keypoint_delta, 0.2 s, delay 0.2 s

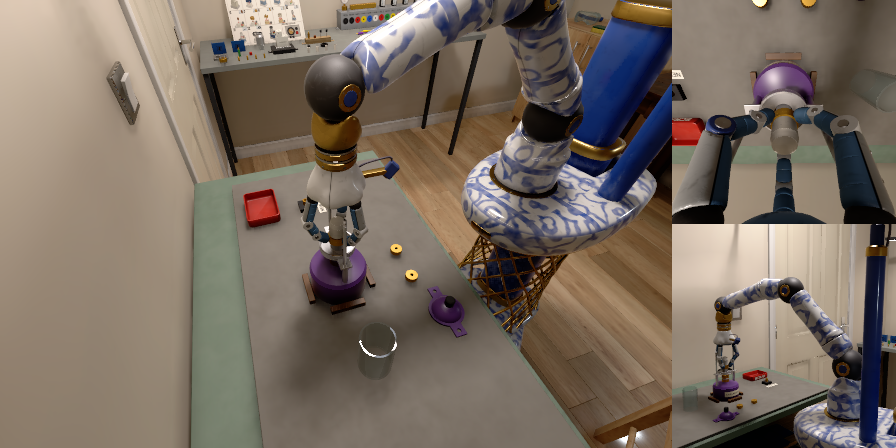R -7 408 394, -1 100 0, -23 0 -97, 26, tips 0 -20 146, 19 10 146, -19 11 146. Base. Camera 567, -2 70 71, 100 2 0

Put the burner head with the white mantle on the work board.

R501473501496501485503501514t500514493i482490490m518489490 B500500500
